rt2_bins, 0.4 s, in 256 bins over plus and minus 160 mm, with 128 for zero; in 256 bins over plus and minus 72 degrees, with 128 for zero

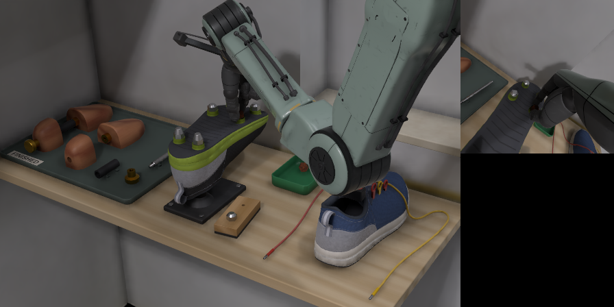R 564 -318 975, 13 1 -99, 7 -100 -1, 3, tips 19 40 149, 23 71 151, 8 53 83, -13 48 73. Camera -183 850 1647, 48 -73 -49, -85 -53 -4

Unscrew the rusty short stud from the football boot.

0 129 128 128 127 135 181 255 128 128 128 128 128 128 128 128 124 128 129 125
